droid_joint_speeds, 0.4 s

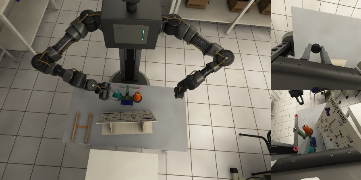R joints 75 45 -84 119 -46 2 -107, 461 -89 336, 4 72 -69, 100 -6 -1, 42. L joints 83 59 -118 118 -60 -18 47, 378 385 168, 0 -1 -100, 99 -14 0, 30. Torso joints 842. Base. Camera 871 -4 1388, -40 4 -92, -1 100 5

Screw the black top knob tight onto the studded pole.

[-0.87, 0.45, -0.05, -0.13, 0.96, 0.50, -0.90, 0.62, 0.35, -0.48, 0.22, 0.05, -0.37, 0.39, 0.68, 0.78, -0.001, 0.000, 0.000, 0.000]
